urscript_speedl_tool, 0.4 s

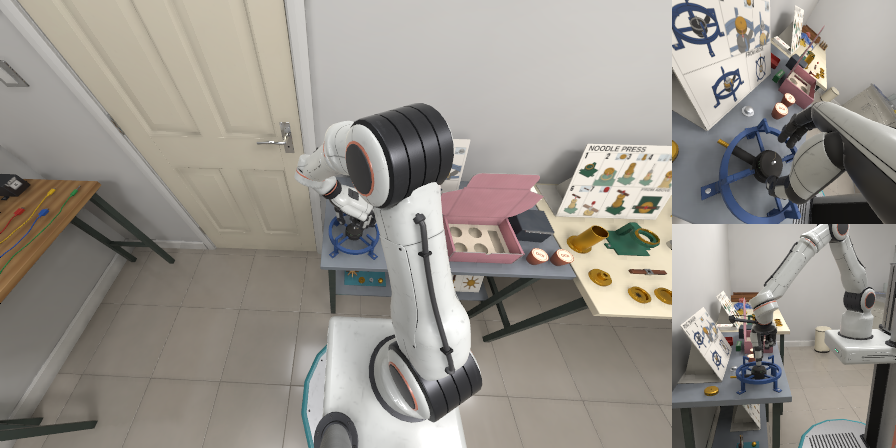R 71 711 521, 1 100 0, 100 -1 -5, 67, tips 21 22 176, 34 110 178, 9 111 178, -14 57 94, -30 55 85. Base. Camera 829, 0 81 58, 100 0 0

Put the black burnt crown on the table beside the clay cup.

speedl(in_tool([0.000, -0.002, 0.037, 0.00, 0.00, 0.00]), a=5)
rq_move(129)
set_thumb([0.000, 0.000, 0.000])
set_index([0.000, 0.000, 0.000])
set_middle([0.000, 0.000, 0.000])
set_ring([0.000, 0.000, 0.000])
set_little([0.000, 0.000, 0.000])
set_base([0.000, 0.000, 0.000])
